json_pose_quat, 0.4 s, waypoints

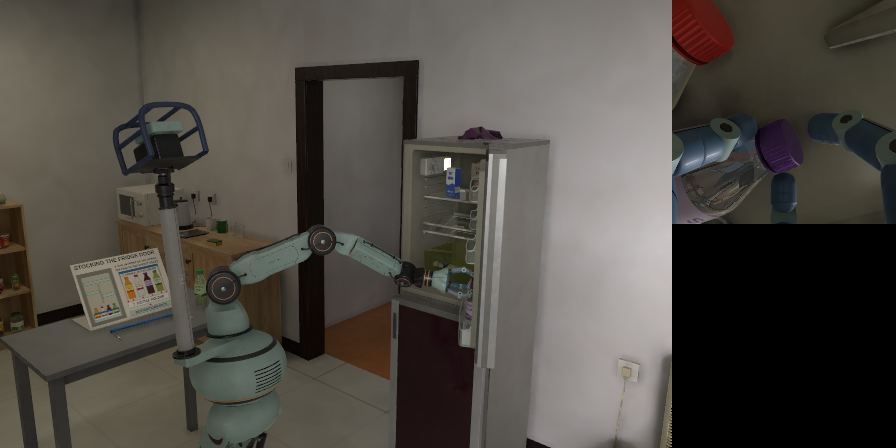R -651 -636 1111, -89 -44 -9, -42 75 50, 41, tips 0 -28 146, 23 13 147, -27 15 146. Base. Camera -1555 1153 1761, 64 -74 -21, -75 -66 0
{"arm": {"position": [-0.651, -0.636, 1.111], "rotation": [0.675, 0.350, -0.648, -0.024], "gripper": 0.041, "thumb": [0.000, -0.028, 0.146], "index": [0.023, 0.013, 0.147], "middle": [-0.027, 0.015, 0.146]}, "base": [0.000, 0.000, 0.000]}

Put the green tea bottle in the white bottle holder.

{"arm": {"position": [-0.637, -0.629, 1.113], "rotation": [0.680, 0.350, -0.644, -0.026], "gripper": 0.042, "thumb": [0.000, -0.030, 0.147], "index": [0.026, 0.014, 0.147], "middle": [-0.025, 0.015, 0.147]}}
